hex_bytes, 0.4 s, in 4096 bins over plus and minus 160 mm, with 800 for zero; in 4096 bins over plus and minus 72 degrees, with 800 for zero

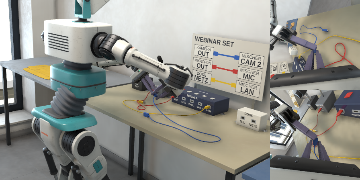R 133 549 1847, -50 60 62, 70 70 -12, 25. L 130 543 1877, 53 63 -57, -69 71 14, 10. Base. Camera 641, 1 27 96, 100 -4 0

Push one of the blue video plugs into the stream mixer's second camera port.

800800800800800800FFF8007FC7FD800800800D87800800800
